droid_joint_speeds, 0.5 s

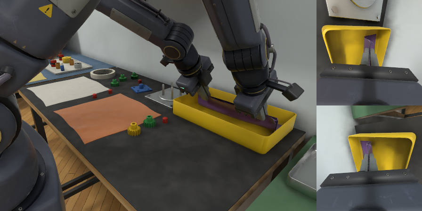R joints 10 39 -7 95 -43 7 -66, 622 -330 879, 61 -3 -79, -79 5 -61, 3. L joints -36 71 1 63 -62 40 -16, 632 -150 879, 60 -3 -80, 80 -5 60, 3. Torso joints 497. Base. Camera 60 -515 1144, 64 65 -41, 71 -71 -1

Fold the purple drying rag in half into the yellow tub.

[-0.01, 0.01, -0.03, 0.04, -0.01, 0.01, 0.01, 0.99, 0.01, 0.01, 0.02, 0.05, 0.02, -0.01, 0.01, 0.97, 0.000, 0.000, 0.000, 0.000]
